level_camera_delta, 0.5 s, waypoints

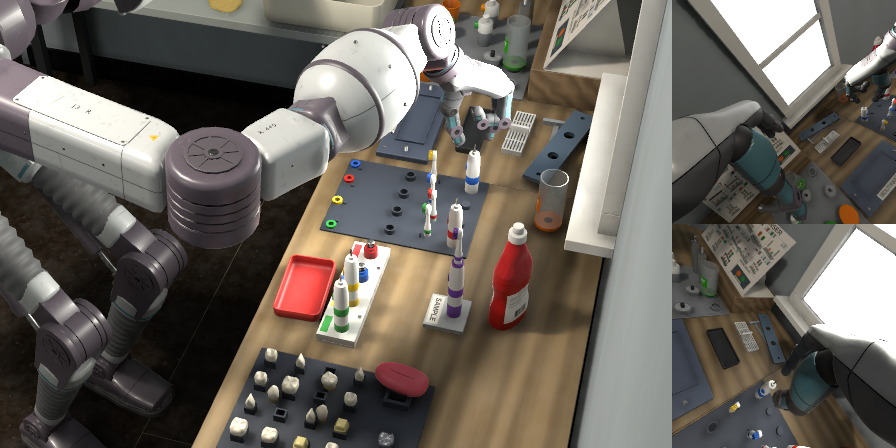R 206 1140 1430, -2 100 -1, 96 3 26, 16, tips 21 33 153, 23 84 155, 9 55 93. L 239 952 1746, 0 100 0, -83 0 55, 119, tips 21 13 152, 30 -130 154, 6 -130 154. Camera 1269, -1 68 73, 100 2 0

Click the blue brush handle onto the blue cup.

R504548506500500498499t500500500m500500500 L500499499500500500500
